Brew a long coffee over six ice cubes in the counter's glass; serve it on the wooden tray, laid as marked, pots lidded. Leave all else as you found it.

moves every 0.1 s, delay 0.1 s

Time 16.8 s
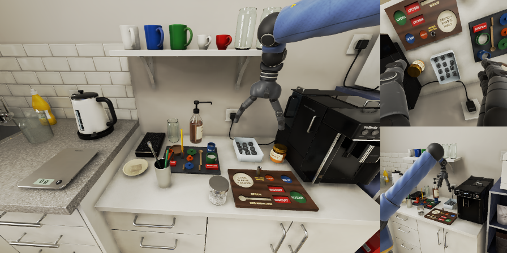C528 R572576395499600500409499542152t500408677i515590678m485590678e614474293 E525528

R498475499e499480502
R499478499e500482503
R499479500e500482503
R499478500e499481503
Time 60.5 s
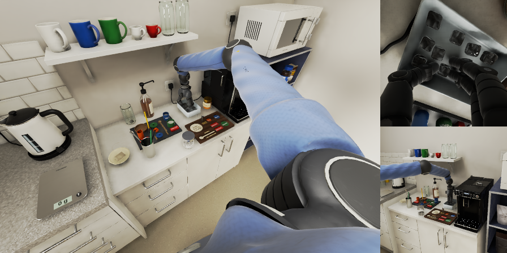C544 R488683487500600500585500448016t500480675i515518677m485520677e545556401 E466544

Rm500494499
R500497498
R500487498t500505499i500498500
R500476498501500500500m500493498
R497468495504498501500
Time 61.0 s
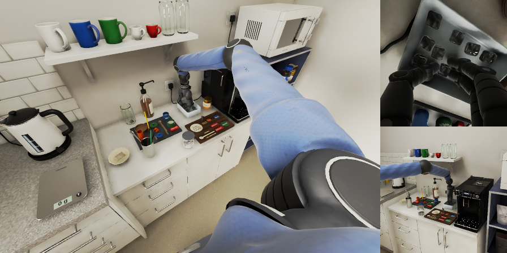C544 R488680486500600500585500448015t500481676i515516676m485520678e547553401 E466544

R492466491507496503500
R482470483512493504500t500505499i500499500m500491498
R471475475515490504500e533483495
R460480468518488503500e525485495
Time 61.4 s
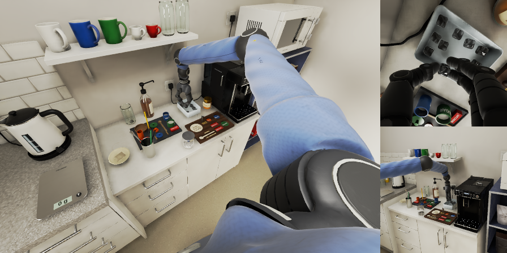C544 R482667482495599514589510456014t500481676i515515676m485520678e562543399 E466544

R453484463519486503500t500507498i500498500m500491497e517490496
R451487461518486502500e506494498
R452487462517486501500e496495500
R452486462516486499500e484495502
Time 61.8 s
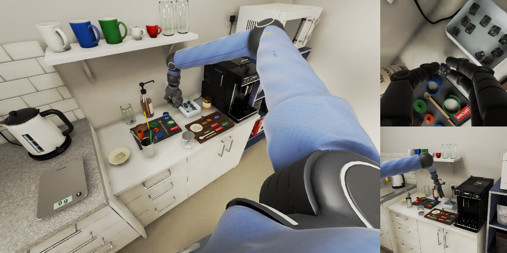C544 R462661468487591539595522479013t500481676i515513676m485520679e565538398 E466544

R451485463515487498500e474494503
R450484466514488497500e466493503
R449484469512488496500t500505498i500501500e461491502
R448483473511488496500m500492497e454491501
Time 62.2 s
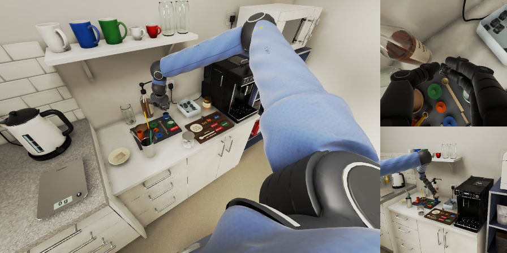C544 R441654453481581555598520503012t500481676i515513676m485520679e551534399 E466544

R446480478510489495500e450490499
R445479485509490495500m500491497e448491497
R442478491508491495500e446490494
R443480499506492495500t500506498i500499500m500490497
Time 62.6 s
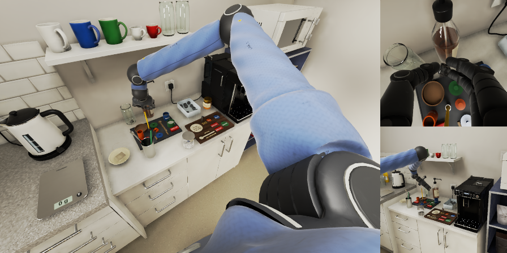C544 R417646445478574563597511521013t500481676i515513676m485520679e529528397 E466544

R445482504505493495500
R453489506504494496500
R462497506504495497500
R478506505503497498500
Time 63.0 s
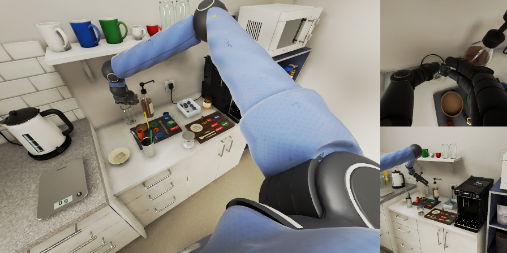C544 R395641448476572565595503531013t500481676i515513676m485520679e510527394 E466544

R489512502502498499500
R497509500
hold
Rt500505498i500501500
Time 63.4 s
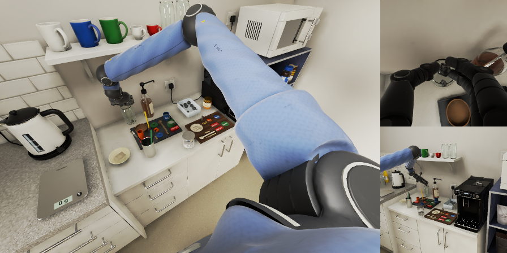C544 R390644449476571566594500534012t500481676i515512676m485520679e507530393 E466544

hold
hold
hold
Rt500506498i500499500
R501498499
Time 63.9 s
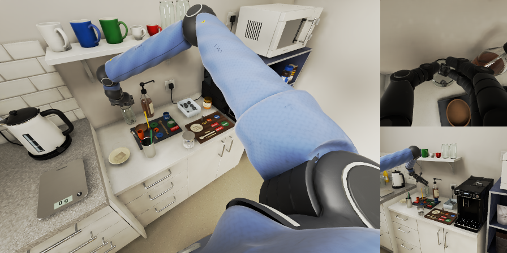C544 R390644449476571567594500534013t500481676i515513676m485520679e507530393 E466544

hold
hold
R500499498
hold
Rt500503499m500495499
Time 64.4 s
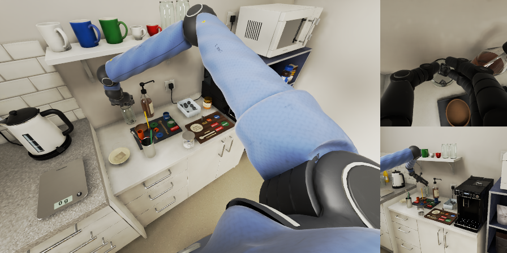C544 R391645449476571567594500534013t500481676i515512676m485520679e507530394 E466544

Rt500500499m500499500
Rt500498500i500502500m500501500
Rt500497500i500503500m500503499
Rt500496500i500505500m500504499
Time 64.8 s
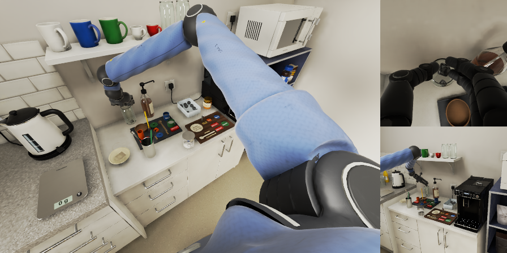C544 R391645449476571567594500534016t500479676i515514676m485522679e507530394 E466544

Rm500504500
Ri500506501m500502500
Ri500506502
R501493498m500499499
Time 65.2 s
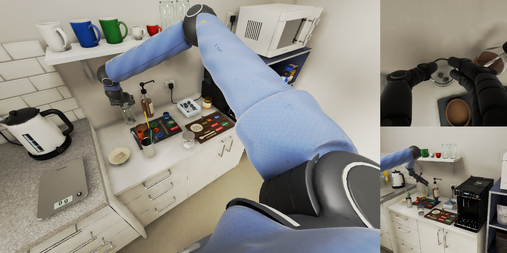C544 R391645449476571567594500534024t500476676i515520677m485525679e507530394 E466544

R503484497i500503501
R511482494499500499500i500502500m500499500
R523488490
R537496488498500499500e533494506
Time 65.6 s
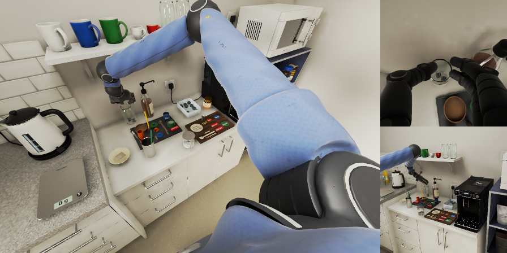C544 R396639447476571566594500534025t500476676i515523678m485524678e513526394 E466544

R550506487497500499500e541496507
R557513491496500499500
R560517496495500499500
R559518504494500498500
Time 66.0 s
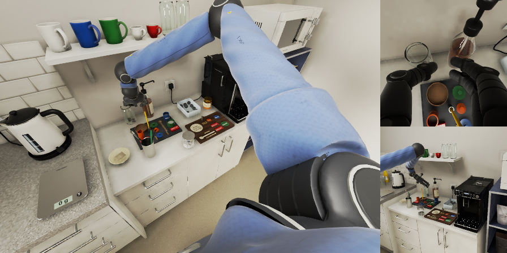C544 R419644444477575562594501534025t500476676i515523678m485524678e534525397 E466544

R558517512493500497500e554508503
R555515520492500497500e551509501
R553514526491500497500e551519501
R552512530490500497500e550526500
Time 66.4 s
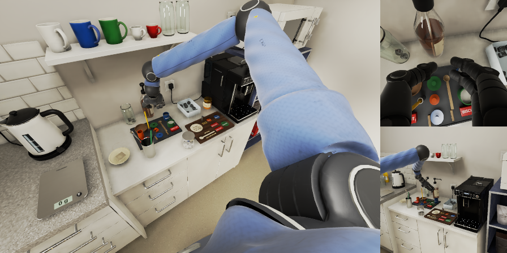C544 R443652452480582553594501534025t500476676i515523678m485524678e556530398 E466544

R552511534490500496500
R551510536489500496500
R549510536488500495500e522520499
R549510535487500495500e513522501
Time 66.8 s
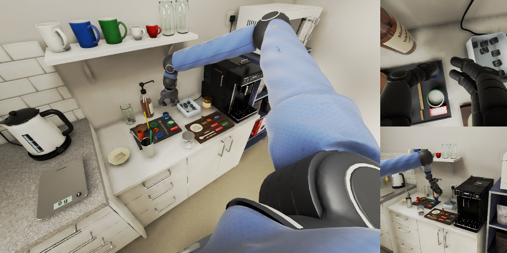C544 R465658467485591538594501534025t500476676i515523678m485524678e571537397 E466544

R551510535485501494500
R549510533485501494500
R544511530486500494500
R533513522488500495500
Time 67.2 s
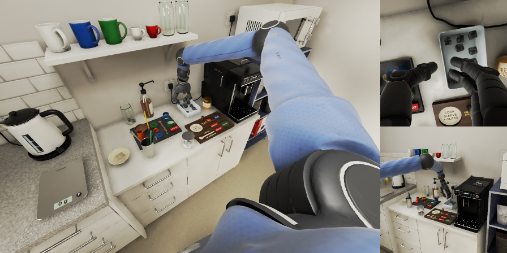C544 R487664482493598517594501534025t500476676i515523678m485523678e569542398 E466544

R519515513492501496500
R509512505496501497500
R503505500499500498500
hold
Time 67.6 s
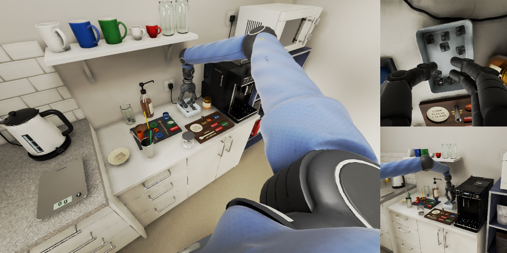C544 R493670485497600508594501533025t500476676i515523678m485523678e562545399 E466544

hold
hold
R499498499
hold
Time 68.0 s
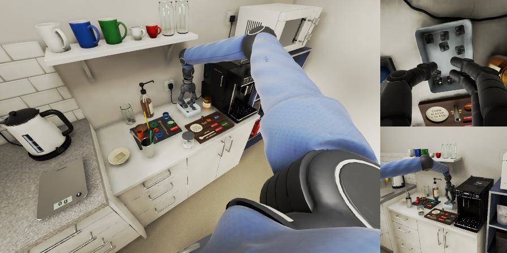C544 R493670485497600508594500533025t500476676i515523678m485523678e562545399 E466544

R498498499
hold
hold
hold
R497499507
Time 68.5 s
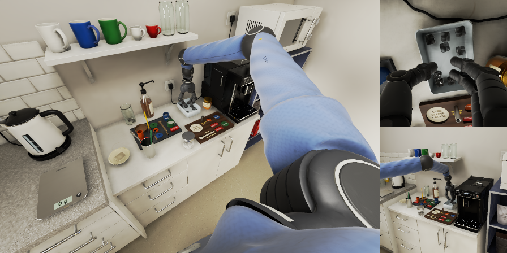C544 R492670485497600509594500533025t500476676i515523678m485523678e562545399 E466544

R495501516
R493507517
R495513514
R497516508
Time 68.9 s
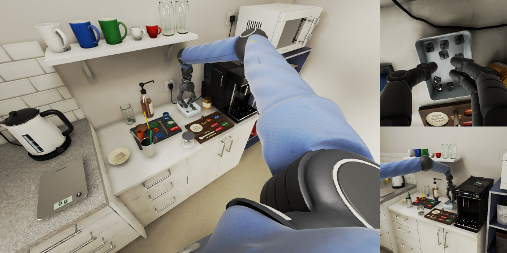C544 R490672492497600508594500533025t500476676i515523678m485523678e552549401 E466544

R500516502
R500512499
R500507498
R500505498
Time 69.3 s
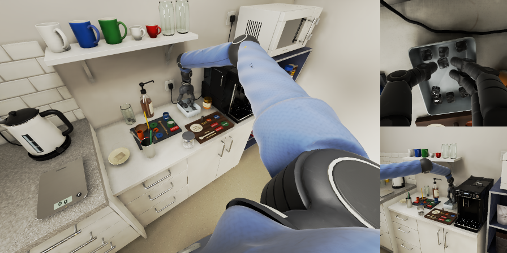C544 R490679493497600508594500533025t500476676i515523678m485523678e550553401 E466544

R500505498500500500500
R500505498
R500505499
hold
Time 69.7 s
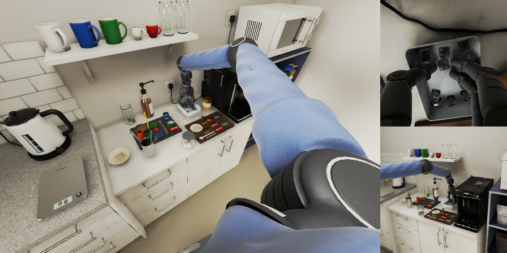C544 R490682493497600508594500533025t500476676i515523678m485523678e549555401 E466544

R500500498t500499501
Rm500501500
Rt500498501
Rt500503500i500497500m500496500
Rt500505500i500496500m500496500
Rt500505500i500496500m500496500
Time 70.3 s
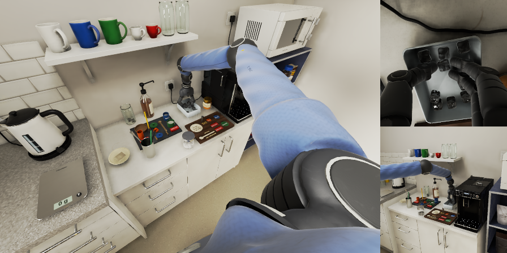C544 R490683494497600508594500533020t500478677i515521678m485520678e549555401 E466544

Rt500501500i500501500m500501500
Rt500503499i500498499m500499500
Rt500505497i500495498m500497499
Rt500507497i500493498m500495499
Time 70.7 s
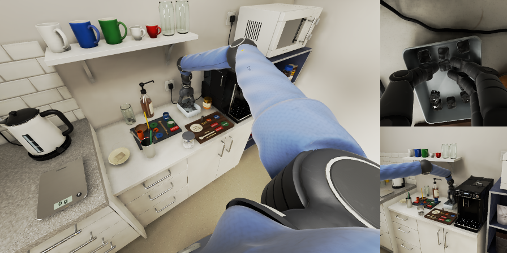C544 R490683494497600508594500533018t500480676i515522678m485519677e549555401 E466544

Ri500493498m500496499
Ri500492497
Ri500491498
hold
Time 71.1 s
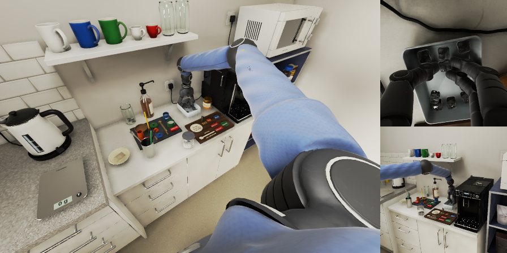C544 R490683493497600508594500533015t500481676i515521678m485515677e549555401 E466544

hold
hold
R501498498m500498500
hold
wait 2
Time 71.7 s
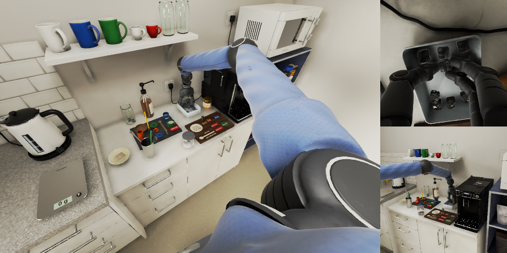C544 R490683493497600508594500533014t500481676i515521678m485514676e550555401 E466544

R500486498
R500474497
R496468495502500501500
R489471490504500501500
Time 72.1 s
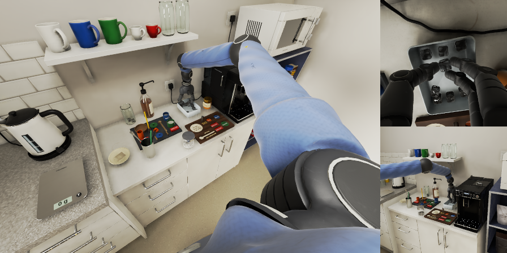C544 R490675493497599509594500533014t500481676i515521678m485513676e553550400 E466544

R476473482507500502500
R464477473509500503500e515485497
R455480466510500504500t500505499i500490497
R452482462511500504500
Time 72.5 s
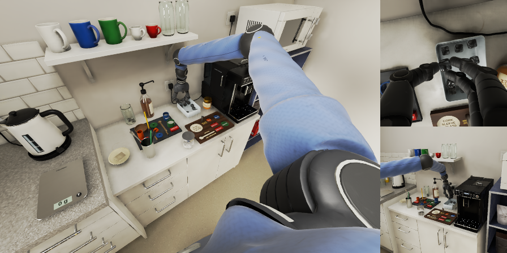C544 R475665483493597522594500533014t500481676i515521678m485513676e561542399 E466544

R451484460511500504500
R451484458511500504500
R452484458511499504500
R452484458511499505500e486495501
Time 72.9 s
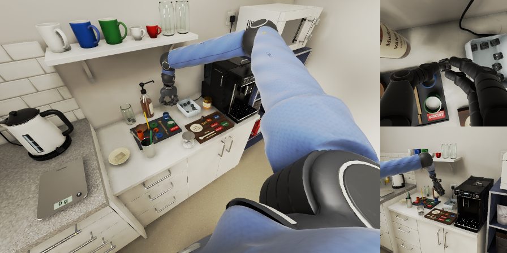C544 R454658466487591539594499533014t500480676i515521678m485513676e560540399 E466544

R452484459511500505500e479493501
R450483460510500504500
R448482465509500503500
R446481471509500503500
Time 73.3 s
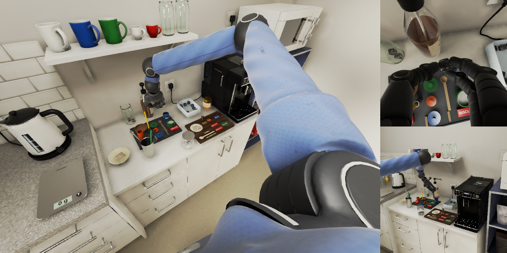C544 R433651450482583552594500533014t500480676i515521678m485513676e548536400 E466544

R444480479509499503500
R442478487508499503500e449494497
R442479496507500503500e448495495
R443482503507500503500e450498493
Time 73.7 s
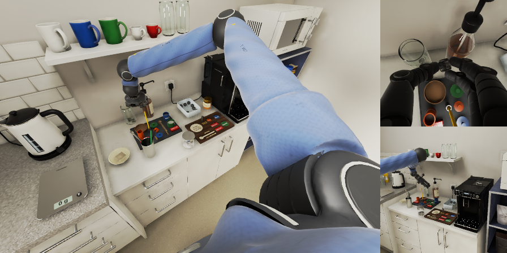C544 R408643445478576561594500534014t500480676i515521678m485513676e526533398 E466544

R452490507505500502500e458506494
R462497508504500501500e466510495
R478507506503500501500e479511497
R490513502e489515500
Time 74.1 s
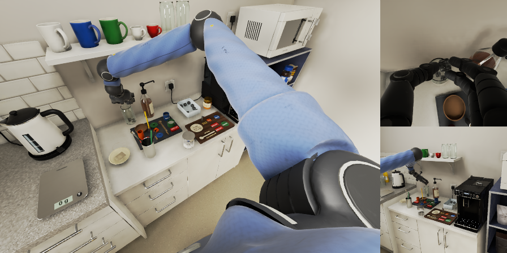C544 R392642448477572566594500533014t500480676i515521678m485513676e511535395 E466544

R498509501502499501500e497510501
Re500505501
R500499498
hold
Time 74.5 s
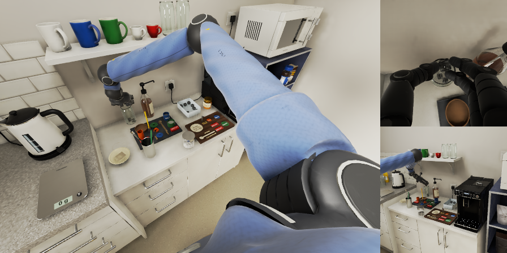C544 R391644449476571567594500534014t500480676i515521678m485513676e510536396 E466544

hold
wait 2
R501499498
hold
hold
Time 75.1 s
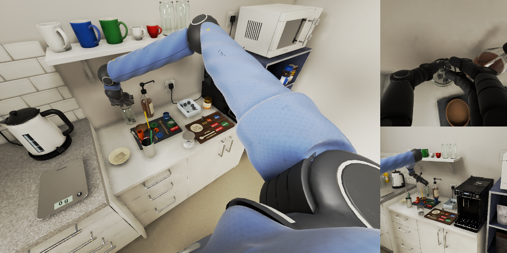C544 R391645449476571566594500534014t500480676i515521678m485513676e510536396 E466544

hold
Rt500503499i500495498
Rt500501500i500499500
Rt500498500i500502500m500502500
Rt500497500i500503500m500503500
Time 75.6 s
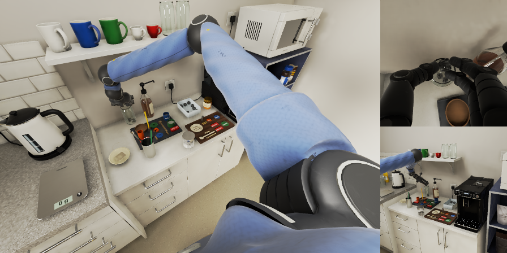C544 R391645449476571566594500534016t500480677i515522679m485514676e510536396 E466544

Rt500496500i500504500m500505500
Rm500505500
Rt500498500i500501500m500506501
Rt500498500i500499499m500505501
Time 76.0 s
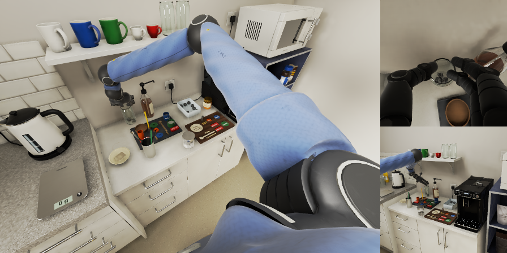C544 R391645449476571566594500534024t500476677i515525679m485519677e510536396 E466544

Rt500499500m500504501
Rm500503501
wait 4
R499498498
hold
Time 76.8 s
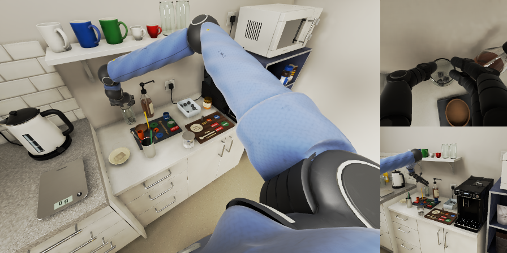C544 R391645449476571567594500534026t500475677i515524678m485523678e510536396 E466544

hold
hold
R502488498499502501500t500501500i500499500m500499500
R505479497498503502500
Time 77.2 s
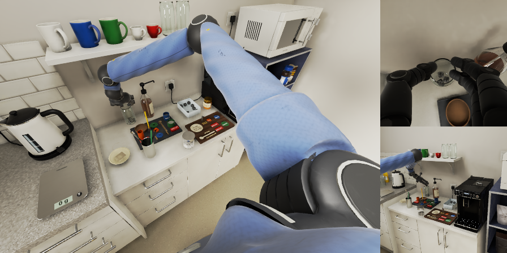C544 R391643448476571566594501533026t500475677i515524678m485523678e511536396 E466544

R516480493497505503500
R529487489496507504500
R543497488495510506500
R554507490493513508500
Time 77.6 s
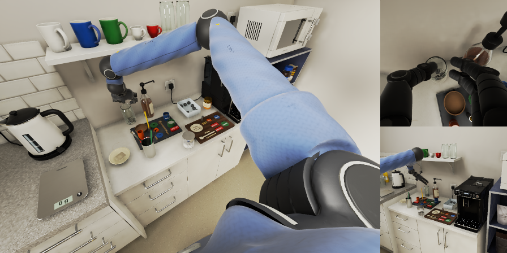C544 R403638445478573565597509523025t500476677i515523678m485523678e523533398 E466544

R560514495491515509500
R562516500490517509500e555512505
R561516508489518509500
R559514515488518508500
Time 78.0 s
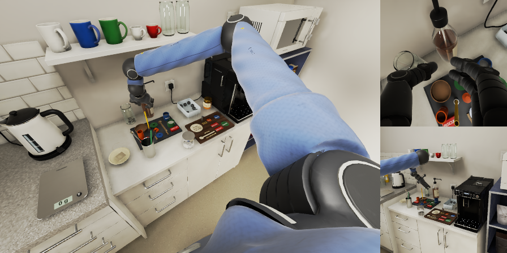C544 R429645446482579558597525497025t500476677i515523678m485523678e546538400 E466544

R557513522488519508500
R557513527487520508500e546515497
R555512530486520507500e539513496
R553511531486519506500e532512496
